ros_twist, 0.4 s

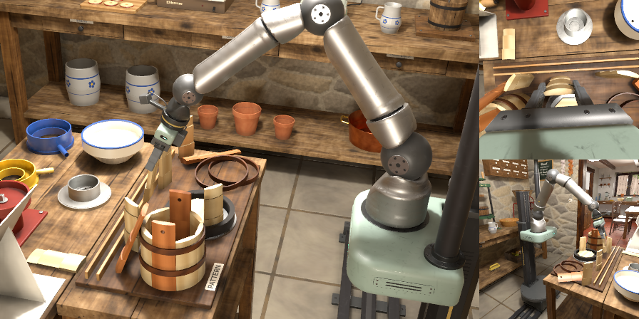R 657 -9 197, 40 3 -92, 3 -100 -2, 53. Base. Camera 187 1356 1042, 15 -85 -50, -98 -20 4

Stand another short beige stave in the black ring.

twist: {linear: {x: -0.087, y: -0.053, z: -0.031}, angular: {x: -0.05, y: 0.33, z: -0.03}}
gripper: {position: 0.043}
cmd_vel: {linear: {x: 0.000, y: 0.000}, angular: {z: 0.000}}
